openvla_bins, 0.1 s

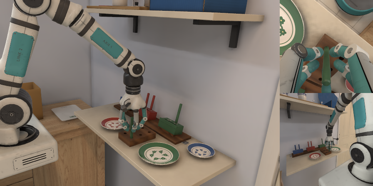R -33 139 1012, -4 95 31, -32 -31 90, 28, tips 0 -22 147, 21 -7 147, 13 18 147, -13 18 147, -21 -6 147. Base. Camera 534, 4 -95 -32

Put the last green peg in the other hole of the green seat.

128 128 128 128 128 128 32 128 131 128 126 129 128 126 126 128 130 126 128 130 129 128 128 128 128
